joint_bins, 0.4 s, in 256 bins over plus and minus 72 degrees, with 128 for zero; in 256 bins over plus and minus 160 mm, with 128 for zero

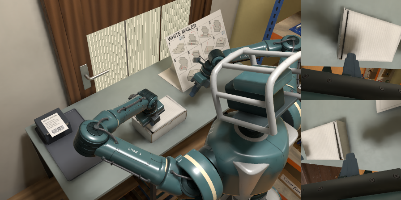R joints 119 60 -118 122 -76 57 -127, 414 -171 118, 17 37 -91, 10 -93 -36, 0. L joints 119 37 -117 120 100 -56 78, 402 78 107, 14 -25 -96, -2 -97 25, 0. Torso joints 393. Base. Camera -208 584 1059, 54 -44 -72, -63 -78 1

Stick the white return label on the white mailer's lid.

131 132 130 129 130 132 126 1 126 97 133 110 135 119 140 0 129 128 128 128
